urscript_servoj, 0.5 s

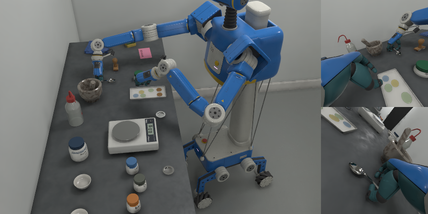R joints 71 37 -49 31 103 -73 -68, 739 -237 -4, 0 0 -100, 40 92 0, 14, tips 18 26 106, 17 67 107, 6 44 74. L joints 48 40 -33 118 49 -77 64, 557 7 104, -1 -46 -89, -98 16 -8, 14, tips 15 -27 124, 15 -67 125, 6 -44 74. Torso joints 568. Base. Camera 948 1428 1176, -25 -72 -64, -94 35 -3
servoj([1.2353, 0.6525, -0.8567, 0.5361, 1.7986, -1.2785, -1.1954]) # right
rq_move(218) # right
set_thumb([0.018, 0.026, 0.106]) # right
set_index([0.017, 0.067, 0.107]) # right
set_middle([0.006, 0.044, 0.074]) # right
servoj([0.8403, 0.6964, -0.5765, 2.0578, 0.8484, -1.3380, 1.1178]) # left
rq_move(218) # left
set_thumb([0.015, -0.027, 0.124]) # left
set_index([0.015, -0.067, 0.125]) # left
set_middle([0.006, -0.044, 0.074]) # left
set_torso([0.568])
set_base([0.000, 0.000, 0.0000])

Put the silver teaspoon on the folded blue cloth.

rq_move(240) # right
set_thumb([0.018, 0.031, 0.106]) # right
set_index([0.018, 0.061, 0.108]) # right
rq_move(217) # left
set_index([0.015, -0.068, 0.125]) # left
set_middle([0.006, -0.043, 0.074]) # left
